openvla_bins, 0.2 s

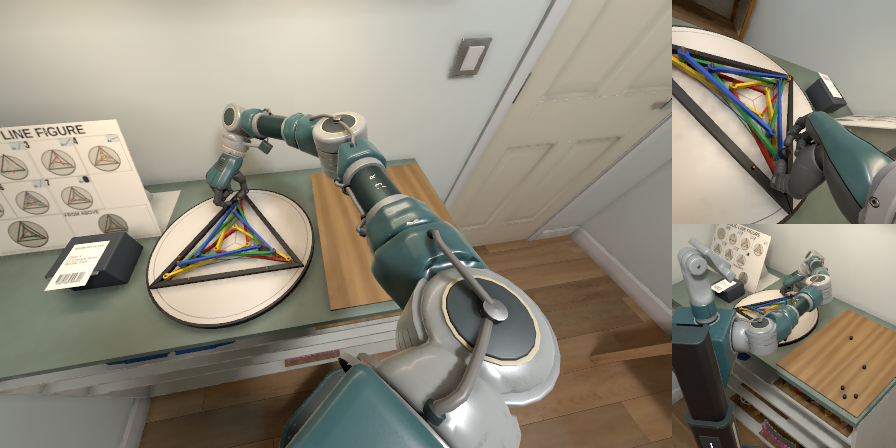R -296 -64 657, -3 66 75, -58 60 -55, 12, tips 18 27 107, 18 65 108, 6 44 64, -10 42 57, -22 41 52. Base. Head -45 51. Camera 522, 0 -62 -78

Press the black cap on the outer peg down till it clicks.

128 128 128 128 128 128 34 128 128 127 128 128 128 128 128 131 128 127 131 128 128 131 128 128 128 128 128
